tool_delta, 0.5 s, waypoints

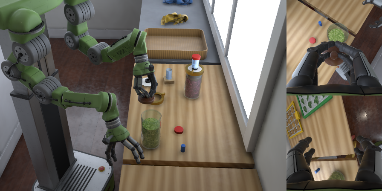R -69 990 867, 30 86 -40, -86 43 28, 116, tips 18 -66 147, 18 66 147, -18 66 147, -18 -66 147. L 22 867 1145, 18 88 -44, -88 -5 -46, 0, tips 18 8 146, 18 -5 146, -18 -18 147, -18 17 147. Base. Camera 1111, 0 61 80, 100 0 0

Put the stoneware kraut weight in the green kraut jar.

R501500501t500500500i500500500m500500500r500500500 L562518550502497506500t500498499i500503499m500506498r500495499
